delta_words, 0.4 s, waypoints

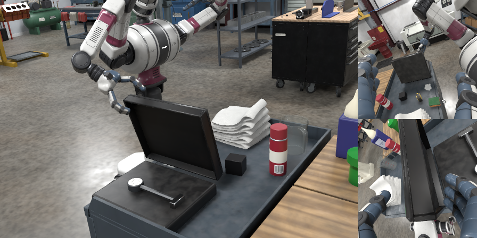R -210 464 1330, 76 64 -12, -57 57 -59, 91, tips 0 -55 145, 23 53 147, 0 53 147, -23 53 147. L 69 184 1852, -52 20 -83, -72 42 55, 126, tips 0 76 145, 23 -74 147, 0 -74 147, -23 -74 147. Camera 813, -3 39 92, 100 8 0

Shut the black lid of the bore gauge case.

R right 4 down 25 near 2 tipnear 6 tipleft 6t500500500i500500500m500500500r500500500 L right 0
